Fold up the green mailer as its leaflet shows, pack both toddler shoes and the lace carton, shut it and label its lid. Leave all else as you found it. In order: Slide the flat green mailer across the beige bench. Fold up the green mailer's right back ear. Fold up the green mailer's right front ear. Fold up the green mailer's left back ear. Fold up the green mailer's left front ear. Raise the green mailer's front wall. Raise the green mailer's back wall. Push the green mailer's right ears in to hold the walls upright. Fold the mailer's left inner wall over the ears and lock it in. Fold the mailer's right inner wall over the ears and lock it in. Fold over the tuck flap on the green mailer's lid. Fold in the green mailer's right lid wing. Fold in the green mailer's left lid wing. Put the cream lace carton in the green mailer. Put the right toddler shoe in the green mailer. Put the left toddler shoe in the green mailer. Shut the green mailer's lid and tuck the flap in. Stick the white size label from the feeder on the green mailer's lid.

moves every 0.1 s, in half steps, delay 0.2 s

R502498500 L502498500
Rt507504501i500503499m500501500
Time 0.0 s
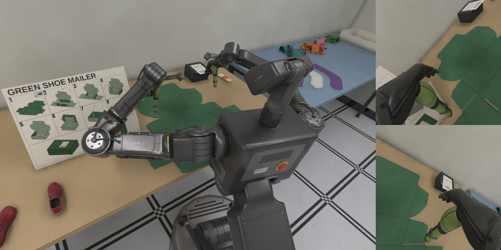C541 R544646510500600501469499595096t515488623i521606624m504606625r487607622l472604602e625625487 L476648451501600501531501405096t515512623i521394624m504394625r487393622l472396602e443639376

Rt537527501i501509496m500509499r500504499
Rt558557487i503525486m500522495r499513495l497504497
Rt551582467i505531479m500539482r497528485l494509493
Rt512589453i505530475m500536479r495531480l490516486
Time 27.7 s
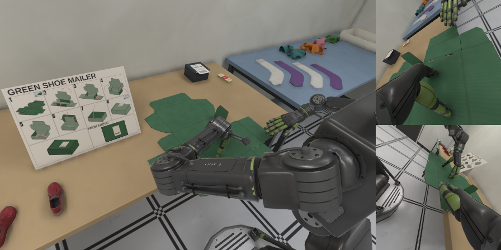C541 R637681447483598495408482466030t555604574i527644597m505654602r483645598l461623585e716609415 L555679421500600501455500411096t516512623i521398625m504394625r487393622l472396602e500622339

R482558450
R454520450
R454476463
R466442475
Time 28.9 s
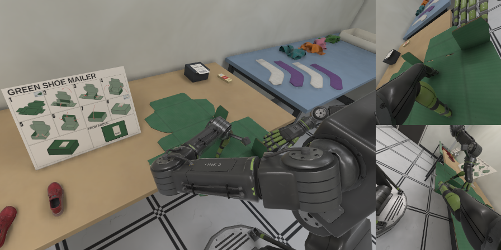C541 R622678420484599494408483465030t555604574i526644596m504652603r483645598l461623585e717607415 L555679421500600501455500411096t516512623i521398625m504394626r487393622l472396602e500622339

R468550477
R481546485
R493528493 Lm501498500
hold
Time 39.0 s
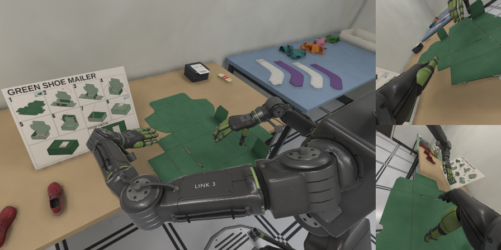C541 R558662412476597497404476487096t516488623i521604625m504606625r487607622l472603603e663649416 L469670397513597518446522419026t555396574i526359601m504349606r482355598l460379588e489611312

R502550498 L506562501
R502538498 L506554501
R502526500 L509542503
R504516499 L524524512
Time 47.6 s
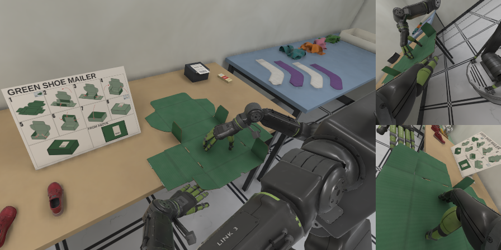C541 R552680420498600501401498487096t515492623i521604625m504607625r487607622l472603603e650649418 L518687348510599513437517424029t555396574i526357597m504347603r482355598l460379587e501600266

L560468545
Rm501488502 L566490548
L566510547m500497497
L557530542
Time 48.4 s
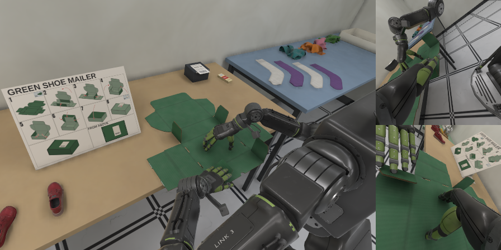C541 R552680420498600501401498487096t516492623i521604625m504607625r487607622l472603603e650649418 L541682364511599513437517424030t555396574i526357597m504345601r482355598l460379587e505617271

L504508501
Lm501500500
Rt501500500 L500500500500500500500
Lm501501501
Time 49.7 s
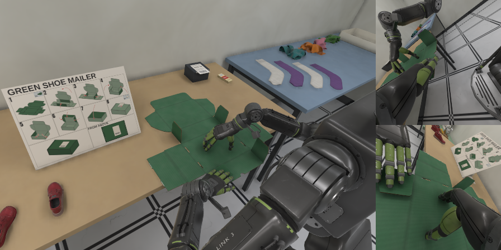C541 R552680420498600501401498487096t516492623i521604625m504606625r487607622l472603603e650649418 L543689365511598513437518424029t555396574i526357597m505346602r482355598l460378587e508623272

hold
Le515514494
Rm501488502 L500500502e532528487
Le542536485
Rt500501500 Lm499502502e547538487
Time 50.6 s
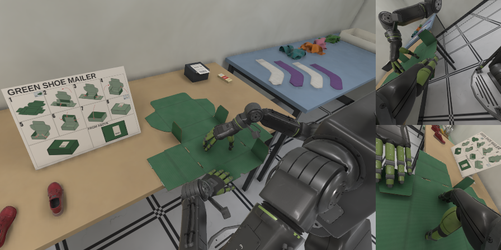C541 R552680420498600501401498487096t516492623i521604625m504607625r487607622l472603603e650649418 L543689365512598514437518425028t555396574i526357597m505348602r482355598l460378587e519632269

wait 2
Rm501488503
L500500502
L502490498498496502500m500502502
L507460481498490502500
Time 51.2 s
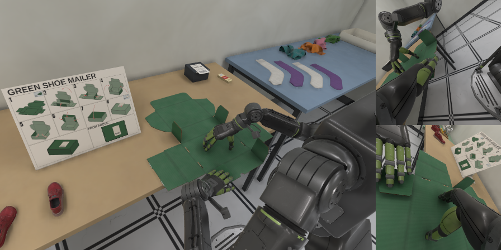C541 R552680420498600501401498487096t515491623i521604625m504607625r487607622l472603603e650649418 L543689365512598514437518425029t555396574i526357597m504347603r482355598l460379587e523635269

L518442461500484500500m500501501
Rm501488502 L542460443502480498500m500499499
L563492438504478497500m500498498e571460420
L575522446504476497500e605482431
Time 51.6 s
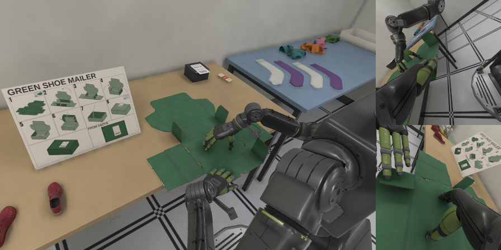C541 R552680420497600501401498487096t516492623i521604625m504606625r487607622l472603603e650649418 L545682361510598514442518420028t555396574i526357597m504349604r482355598l460379587e523629262

L578544466504476497500
L574560497506476499500
L569566526508478499500
L560560549508480497500
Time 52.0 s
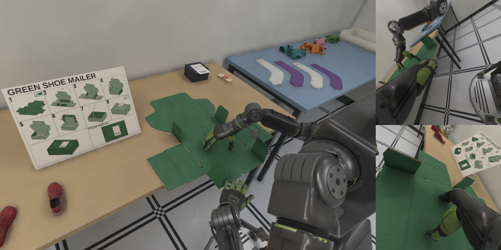C541 R552680420497600501401498487096t515492623i521604625m504607625r487607622l472603603e650649418 L560686350510598519457522412029t555396574i526357597m504347603r482355598l460379587e543625248

Rt501501500 L544548564508484497500e586558545
L518526576506488497500e559558556
Rm502487502 L500502579506492497500e537554557
L494478564e527538546
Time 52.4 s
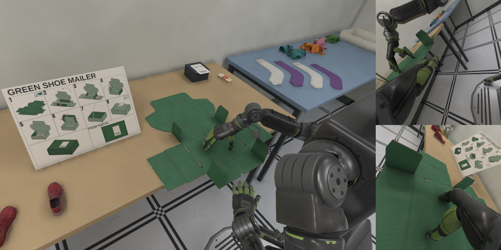C541 R552680420498600501401498487096t515492623i521604625m504607625r487607622l472603603e650649418 L572699359508596526472527408029t555396574i526357597m504347602r482355598l460379587e566636254

L495460545502498500500r500501500l500498498e525522531
Rt501501501 L492440529l499498497e519510517
L487430520r499499498e512508512
L482432525l499498496
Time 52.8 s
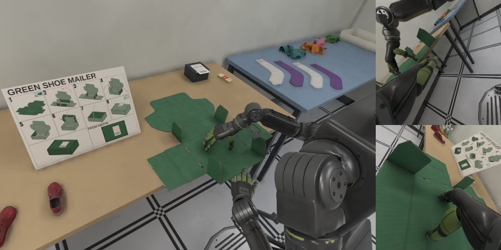C541 R552680420498600501401498487096t516492623i521604625m504606625r487607622l472603603e650649418 L572696372508595529475530408029t555396574i526357597m504347602r483356599l461379588e573644264

L475442534r499497496l499497495
Rt501500499 L472454541
L473468536r498496496l497495493e473524533
L483484521l497495492e476512516
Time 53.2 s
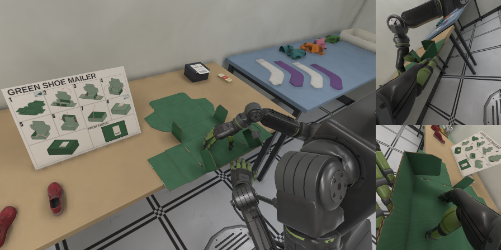C541 R552680420498600501401498487096t516492624i521604625m504606625r487607622l472603603e650649418 L569683377508596528475529408029t555396574i526357597m504347602r483357599l462382591e574648269

Rt500501501 L493494507502498500500l497495492e488502502
Rt500501501 Ll497496493e498500498
Lr497499498l497496493
Lr497499498l497496492
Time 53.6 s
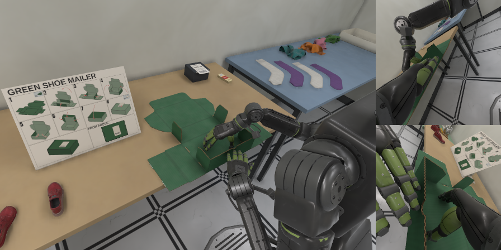C541 R552680420498600501401498487096t516492623i521604625m504606625r487607622l472603603e650649418 L566679382508595529475530408029t555396574i526357597m504347602r484355597l461379588e570651273

Rt499500500m502489503 Lr497499499l497495491
Ll497495490
L496498503l497495490
Lr498500500l497495490
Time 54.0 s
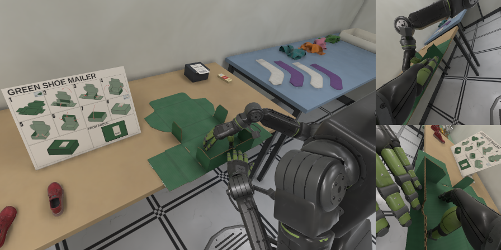C541 R552680420498600501401498487096t516493624i521604625m504606625r487607622l472603603e650649418 L566679382508595529476530408029t555396574i526357597m504347602r482354596l460377585e570651273

Rm502489502 Ll497496491
Lr498501500l497496492
Lr498501501l497497492
Lr499501500l496497492
Ll496497492
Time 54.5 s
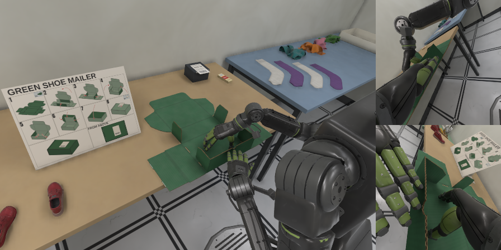C541 R552680420497600501401498487096t516493624i521604625m504606626r487607622l472603603e650649418 L566679381508595529476531408029t555396574i526357597m504347602r482354596l460375582e570651273

Ll496497492
Ll496497492
Rm502490501 L503506491500500500500r501500501l496497492
L519522465498500500500l496497492
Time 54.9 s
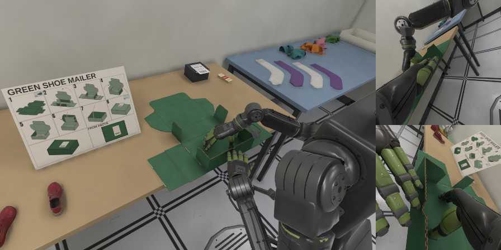C541 R552680420497600501401498487096t516493624i521604625m504606626r487607622l472603603e650649418 L566679381508595529476531408029t555396574i526357597m504347602r481355596l460375582e570651273

Rt499499499 L520532444492506503500l497497492
L496522446483516507500l498498494
Rm502490502 L471512454477522508500l499498494e438498493
Rt500501500 L453508455475522508500l499499495e425498499
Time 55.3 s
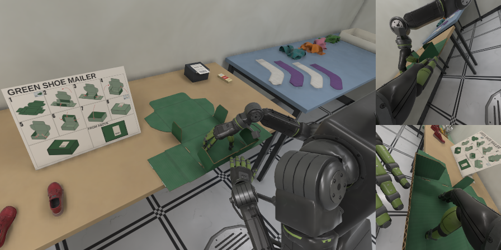C541 R552680420498600501401498487096t516493623i521604625m504606625r487607622l472603603e650649418 L569683375507596528474528408029t555396574i526357597m504347602r482355597l458372578e570647266

Rt500501501 L440510451479518505500l499499496e419484488
Rm502490503 L423510449486510504500l500499496e423466471
L413512447l501501500e433452460
L409514447l502503505e443446458
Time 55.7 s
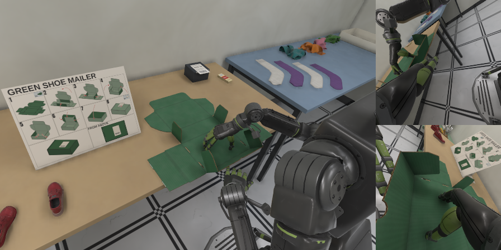C541 R552680420498600501401498487096t516492623i521604625m504606625r487607622l472603603e650649418 L560686364504599511458512410029t555396574i526357597m504347602r482355597l457372577e555645264

Rm502491503 L409514449498496500500l502503505e452444463
Rt500500499 L409516449498494500500e463448467
L414518453502488500500e484458472
L425522459506478499500e510474476
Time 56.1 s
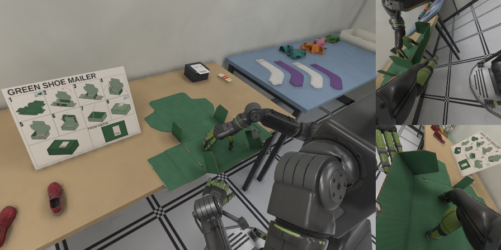C541 R552680420498600501401498487096t516493624i521604625m504606625r487607622l472603603e650649418 L540689352504600508458509410029t555396574i526357597m504347602r482355597l459375583e542633255

Rt499498501 L441522471508470499500e532492483
Rt499497501m502492502 L459522482510468498500e545506489
Rt500497500 L470522490510466498500
Rt500497499 L473522494510464498500
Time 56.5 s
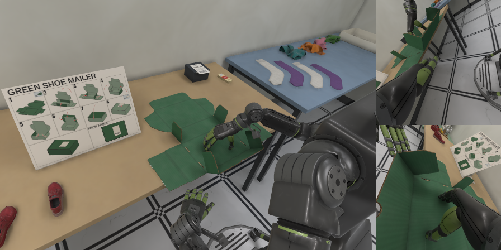C541 R552680420497600501401497487096t516492623i521604625m504605626r487607622l472603603e650649418 L524693343503599513472514405029t555396574i526357597m504347602r482355597l460375583e543627250

Rt500496499 L469516509508470499500
Rm502492501 L463510534506484499500
Rm503492501 L464488544502498500500
Rt500501500 L474454528500510500500
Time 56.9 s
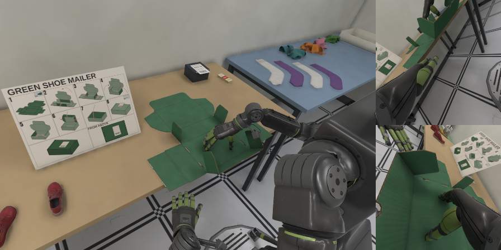C541 R552680420497600501401498487096t515488623i521604625m504606626r487607622l472603603e650649418 L517697343501598521497521402029t555396574i526357597m504347602r482355597l460375583e552631250

L482428515500522502500r500499499
Rm502493502 L484422513500530500500
L483428519500534500500r500501500
Rt500501501 L486436526502536500500m500498497r500501500
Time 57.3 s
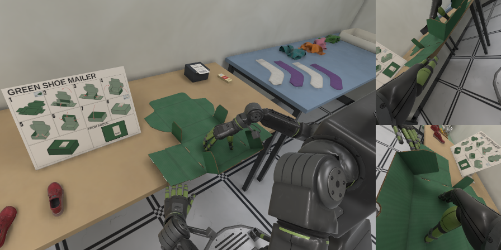C541 R552680420497600501401498487096t515487622i521604625m504606625r487607622l472603603e650649418 L511689349502597522491522403028t555396574i526357597m504348603r482355597l460375583e543631252

L489444532504536497500r500501500
Rt500501501 L494452537507536495500m500497496
L498458541509534495500m500498497
L500464542509534495500
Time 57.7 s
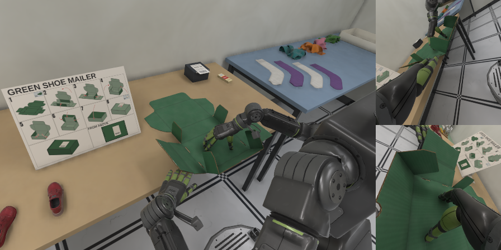C541 R552680420498600501401498488096t515487623i521604625m504606625r487607622l472603603e650649418 L508675353508597522465523409028t555396574i526357597m505349604r482355597l460375583e527626256

Rm502493503 L503470546509534493500m500498498
L505476548509534493500m500498498
L510480549511534490500
Rt500501500 L514482549511530490500m500498498
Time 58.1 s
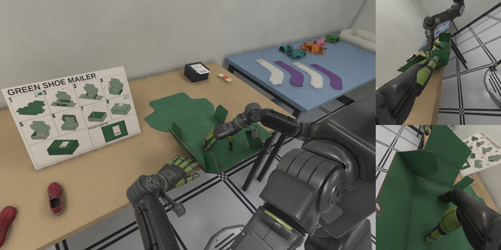C541 R552680420498600501401498487096t515488623i521604625m504606625r487607622l472603603e650649418 L508667362518595525444531423028t555396574i526357597m504349603r482356597l460375583e515627267

Rm502494502 L519484548509526493500m500498498
L529486546505520495500m500498498
L518484528502512498500m500498498
Rm501494502 L478482491496504503500
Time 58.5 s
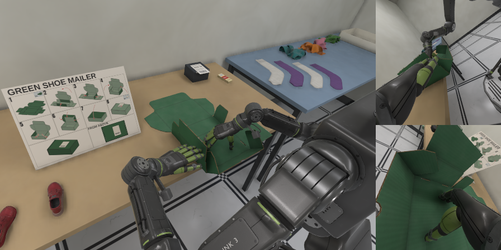C541 R552680420497600501401498487096t515488623i521604625m504606625r487607622l472603603e651649418 L511664372530592526430539440028t555396574i526357597m504348602r482356597l460375583e509632281

L444474466493500507500m500498498
Rm501494502 L430460464492500511500m500498498
L441446487490500516500
L475434524487500518500m500499499
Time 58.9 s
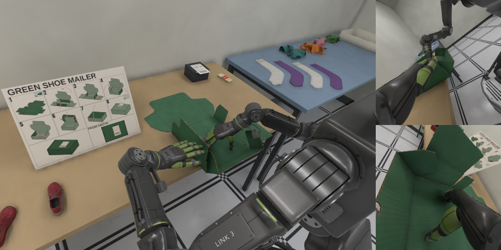C541 R552680420497600501401497487096t515488623i521604625m504606625r487607622l472603603e651649418 L507660372530593522427537443029t555396574i526357597m504346601r482356597l460375583e506630284

L509432557483500521500
L528438575483500521500m500502502
Rm501495502 L536452577487500518500
Rt500499500 L537468571490500516500m500502502
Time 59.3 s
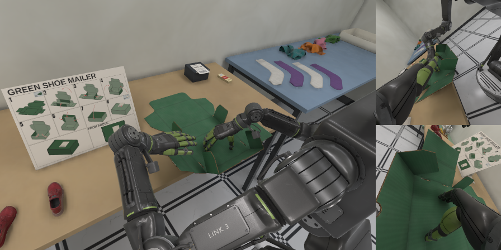C541 R552680420497600501401498487096t515488623i521604625m504606625r487607622l472603603e651649418 L500647375517598513423522441030t555396574i526357597m504344599r482356597l460375583e498623290

Rm501495502 L528482552494500511500
L514490526
Rt501501500
hold
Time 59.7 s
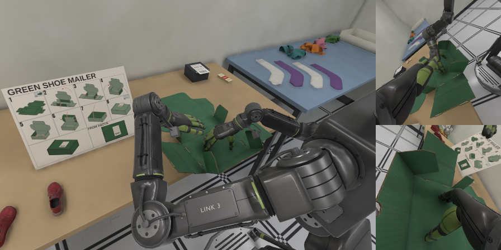C541 R552680420497600501401497487096t515488623i521604625m504606625r487607622l472603603e651649418 L507640389506600504421507439029t555396574i526357597m504347602r482356597l460375583e494622307

hold
Rm501496502
Rt500501500 Lt501501500
Rt500502500 Lt514512507i498506507m500512511r500503504
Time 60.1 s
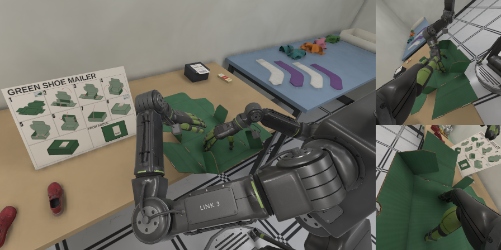C541 R552680420497600501401497487096t516488623i521604625m504606625r487607622l472603603e651649418 L507639390506600504421507439029t555396574i526357597m504347602r482356597l460375583e494622308

Rt500503500 Lt523538524i493514514m499558524r501534521l502514512
Rt500503500 Lt510568541i490530523m500598501r505583514l508553521
Lt472588545i491531520m502592467r507597474l517580496
Lt440583528i495524513m503553450r506569452l516569466
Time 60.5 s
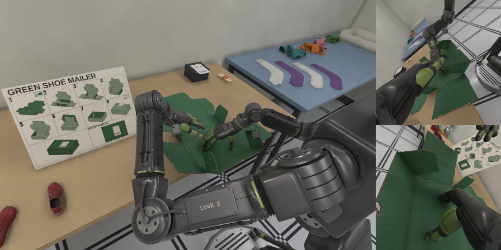C541 R552680420497600501401497487096t516490623i521604625m504606625r487607622l472603603e651649418 L507639390506600505421507439027t574416587i522365607m503382623r483374612l461383591e494622308

Lt451553510r503525458l518533460
Rm501496501 Lt470527498l508505477
Lt488510497m500500496r500500494l500500492
Lr500500495l500500496
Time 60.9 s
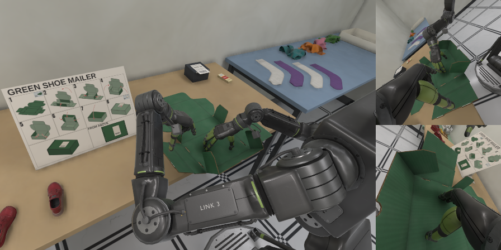C541 R552680420497600501401497487096t516491623i521604625m504606625r487607622l472603603e651649418 L507639389506600505421507439066t523506625i515394624m506456576r490460572l479461566e494622308

Lr500500498l500500498
Rm501496502 Lr500500498l500500498
hold
hold
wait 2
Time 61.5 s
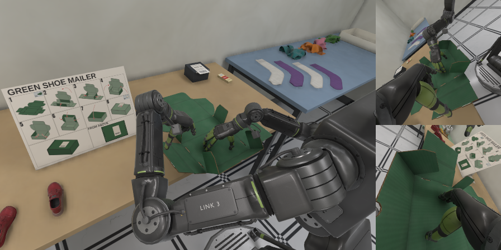C541 R552680420497600501401498487096t516492623i521604625m504606625r487607622l472603603e650649418 L507639390506600505421507439072t515512623i515394624m506456574r490460566l478461559e494622308

Rm501496503
hold
hold
Rt499497500
hold
hold
Rt500498500
Rt500499500
Rm501497501
hold
hold
R508518497
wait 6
Rt501500499
Rm500496502
Rt501501499
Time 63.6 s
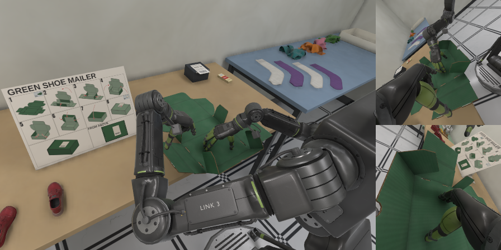C541 R553680420498600501401498487096t515488623i521604625m504607625r487607622l472603603e651649418 L507639390506600505421507439072t515512623i515394624m506456574r490460566l478461559e494622308

Rt500500501
Rt499500501
Rm501496502
hold
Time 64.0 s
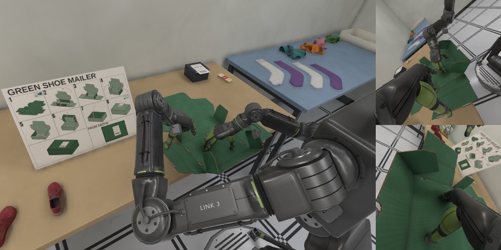C541 R553680420497600501401498487096t516488622i521604625m504606625r487607622l472603603e651649418 L507639389506600505421507439072t515512623i515394624m506456574r490460566l478461559e494622308

hold
Rt500499500
hold
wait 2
L499498522498500502500t500490501i500504501
